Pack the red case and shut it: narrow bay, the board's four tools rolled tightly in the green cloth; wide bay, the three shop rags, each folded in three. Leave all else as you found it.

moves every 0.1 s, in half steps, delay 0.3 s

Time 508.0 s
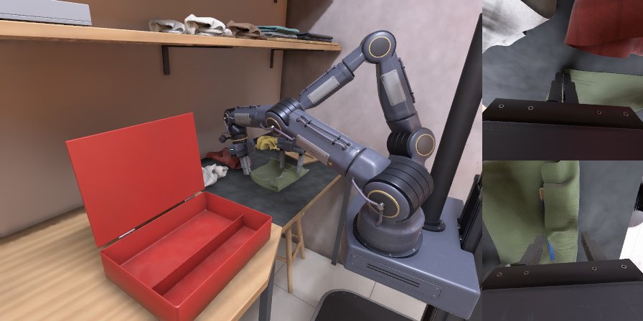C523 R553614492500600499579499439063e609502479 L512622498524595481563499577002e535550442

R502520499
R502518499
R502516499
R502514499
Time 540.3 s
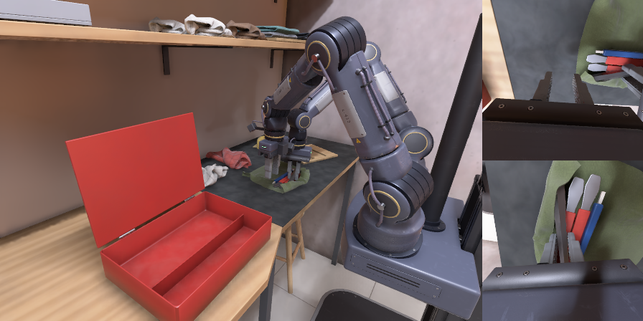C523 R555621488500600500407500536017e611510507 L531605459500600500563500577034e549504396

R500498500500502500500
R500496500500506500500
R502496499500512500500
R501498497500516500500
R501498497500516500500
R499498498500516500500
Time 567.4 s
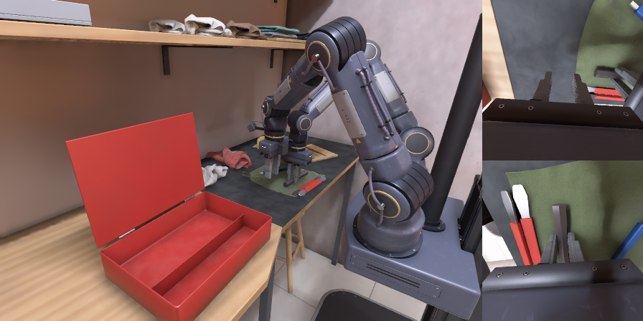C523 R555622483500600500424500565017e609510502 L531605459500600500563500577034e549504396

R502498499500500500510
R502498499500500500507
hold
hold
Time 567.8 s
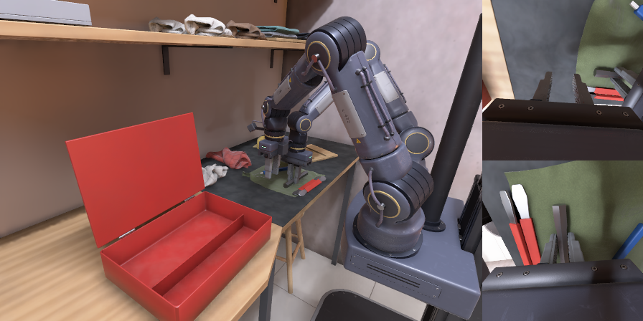C523 R555622483500600500424500565019e608510502 L531605459500600500563500577034e549504396

hold
hold
hold
hold
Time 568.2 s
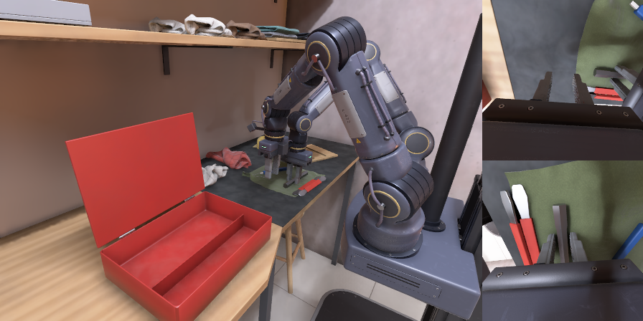C523 R555622483500600500424500565024e608510502 L531605459500600500563500577034e549504396

R502492499
R502484499
R500478500
R500480500
R502482499
R506482498500500500494
R516488494
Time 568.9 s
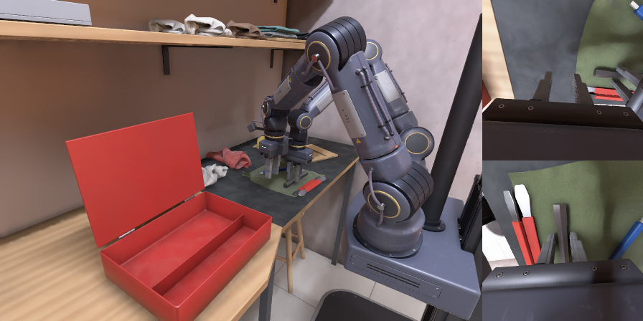C523 R555620483500600500424500565024e610509502 L531605459500600500563500577034e549504396

R525496490
R525500488
R528502488
R530502487
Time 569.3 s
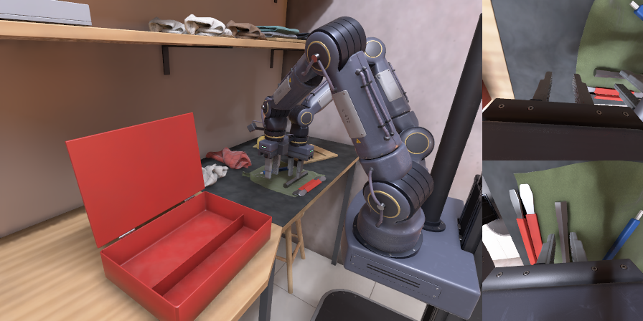C523 R556616483500600500424500565024e613507502 L531605459500600500563500577034e549504396

R530502487
R527500489
R527502489
R517508493500502500495
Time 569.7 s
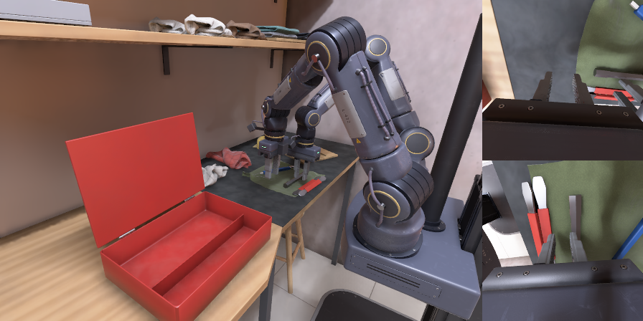C523 R561617480500600500424500565024e616505501 L531605459500600500563500577034e549504396

R507512496
R502514499500500500496
R502512499
R502510499500500500497
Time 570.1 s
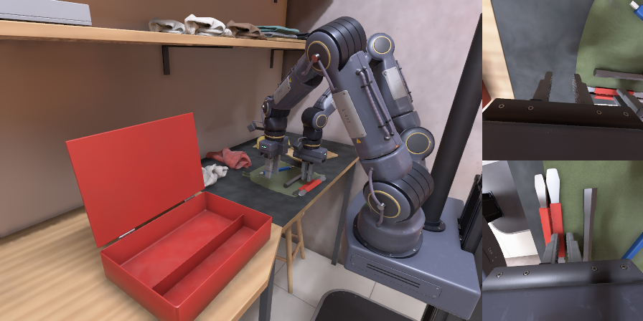C523 R566618478500600500424500565013e618504500 L531605459500600500563500577034e549504396

R502506499
hold
hold
hold
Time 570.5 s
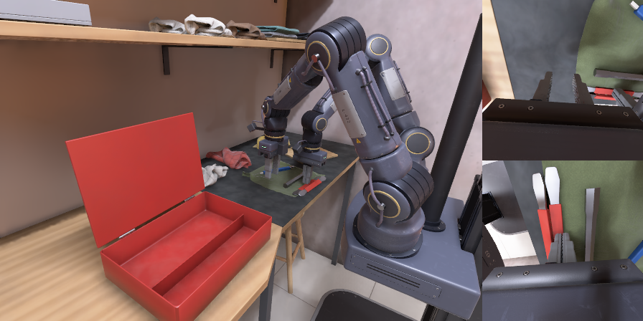C523 R566621478500600500424500565000e615505500 L531605459500600500563500577034e549504396

R502502499
hold
R502502499
hold
R498500501
R496500505
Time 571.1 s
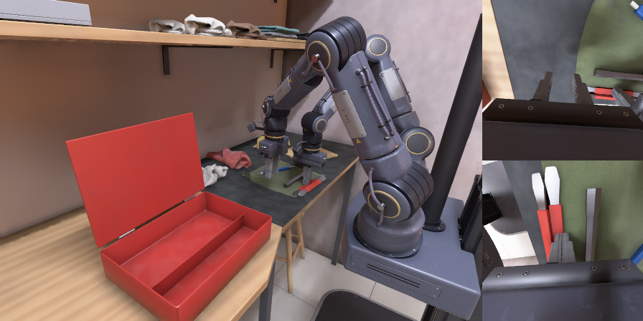C523 R566621478500600500424500565000e615505500 L531605459500600500563500577034e549504396

R494500506
R494500506
R493500504
R493500504
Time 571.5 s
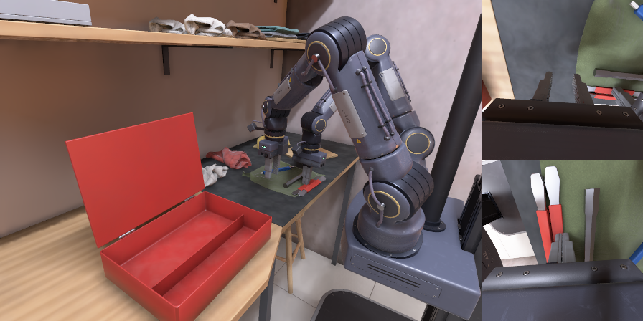C523 R566621479500600500424500565000e615506500 L531605459500600500563500577034e549504396

R493500504
R496500505
hold
hold
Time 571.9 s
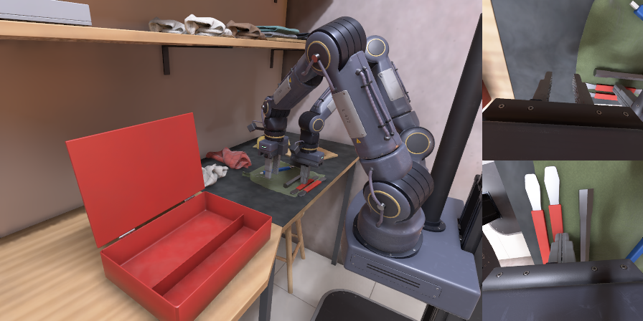C523 R564621480500600500424500565000e614506501 L531605459500600500563500577034e549504396

R500500500
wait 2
R502496499
R502492499500500500509
R502492499
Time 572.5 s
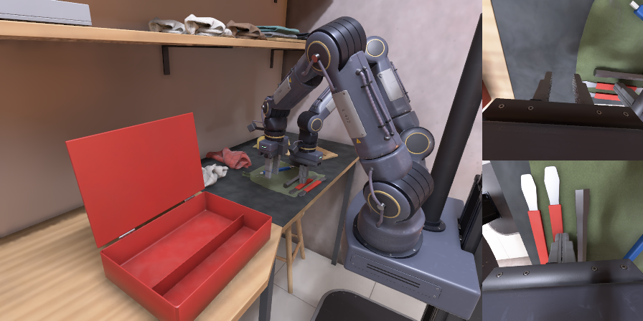C523 R563621481500600500424500565000e614506501 L531605459500600500563500577034e549504396

R502494496500500500515
R504498495
R504500495500500500523
R504500495
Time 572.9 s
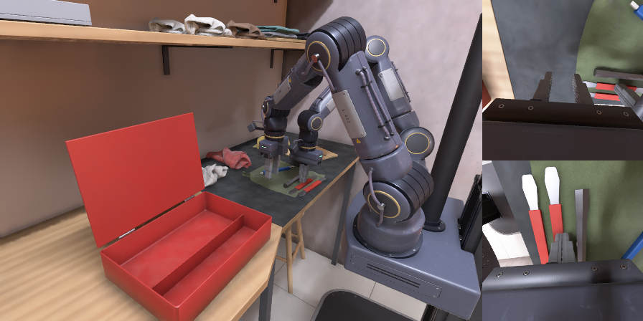C523 R563620481500600500424500565000e614506501 L531605459500600500563500577034e549504396

R504498495
hold
hold
R502502499
